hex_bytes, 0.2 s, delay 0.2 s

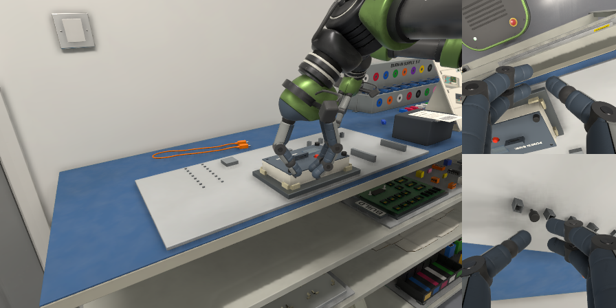R 313 247 861, -34 94 -7, -50 -24 -83, 16, tips 0 -17 145, 12 16 147, -12 16 147. L 114 204 440, 0 100 0, -100 0 -2, 14, tips 0 16 145, 12 -15 147, -12 -15 146. Base. Camera 308, -3 36 93, 100 7 0

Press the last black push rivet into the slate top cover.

8177EE84B7F58077E9DF3800800800800800800800800800800800800800800800E42800800800800800800800800800800800800
